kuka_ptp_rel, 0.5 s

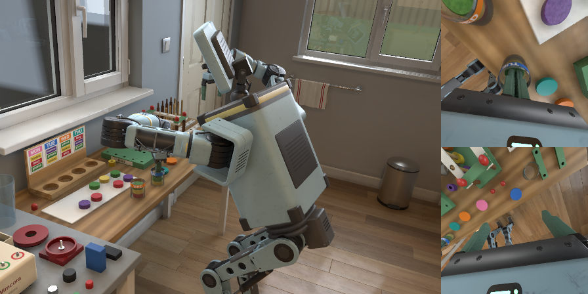R joints 156 62 -106 96 -73 103 -136, 492 -391 275, 0 0 -100, -18 -98 0, 110. L joints 129 33 -107 119 -91 75 -46, 425 114 52, 0 -1 -100, 76 -65 1, 4. Torso joints 335. Base. Camera -514 1306 832, 44 -81 -39, -86 -51 9

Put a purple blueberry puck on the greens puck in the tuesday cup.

R: PTP_REL {A1 -0.46, A2 0.11, A3 -0.23, A4 0.22, A5 -0.18, A6 -0.45, A7 0.02}
L: PTP_REL {A1 3.20, A2 0.42, A3 1.98, A4 0.39, A5 4.27, A6 2.29, A7 -0.75}
L: GRIP(6.8)
SET_torso({t1 3.7})
